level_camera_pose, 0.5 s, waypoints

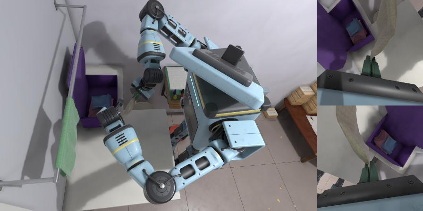R -14 824 602, -36 93 6, -76 -34 55, 2. L -124 825 449, -10 90 42, 77 34 -54, 2. Base. Camera 1139, 11 82 56, 99 -13 0
R496706401464593506424466555002 L469706362490590542577534446002 B500500500

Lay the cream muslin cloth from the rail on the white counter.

R513738388480598507461485591004 L469738368521595525540515409004
